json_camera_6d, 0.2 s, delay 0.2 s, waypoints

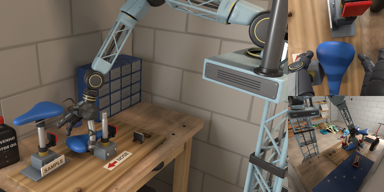R -292 191 1367, -26 95 14, -74 -29 61, 143, tips 0 -84 176, 30 124 157, 0 82 178, -30 125 157. Camera 801, 3 -93 -38
{"arm": {"position": [-0.292, 0.191, 1.367], "rotation": [-0.624, -0.055, -0.780, -0.736, -0.294, 0.610], "gripper": 0.143, "thumb": [0.000, -0.084, 0.176], "index": [0.030, 0.124, 0.157], "middle": [0.000, 0.082, 0.178], "ring": [-0.030, 0.125, 0.157]}}

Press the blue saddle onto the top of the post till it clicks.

{"arm": {"position": [-0.293, 0.205, 1.372], "rotation": [-0.618, -0.044, -0.785, -0.742, -0.297, 0.601], "gripper": 0.127, "thumb": [0.000, -0.077, 0.175], "index": [0.030, 0.125, 0.157], "middle": [0.000, 0.072, 0.178], "ring": [-0.030, 0.124, 0.157]}}
